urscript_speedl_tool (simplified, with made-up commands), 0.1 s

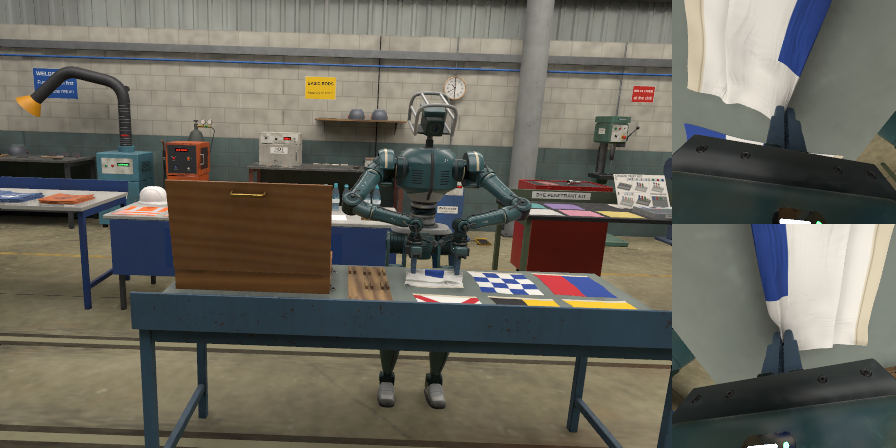R 362 638 2134, 0 100 0, -1 0 -100, 3. L 553 636 2125, -1 100 -1, 1 1 100, 2. Base. Camera 663, 1 20 98, 100 -3 0

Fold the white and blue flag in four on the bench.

right: speedl(in_tool([-0.004, 0.042, -0.151, 0.03, -0.01, 0.00]), a=5)
right: rq_move(245)
left: speedl(in_tool([-0.001, -0.043, -0.157, 0.00, -0.03, -0.01]), a=5)
left: rq_move(244)
set_base([0.000, 0.000, 0.00])
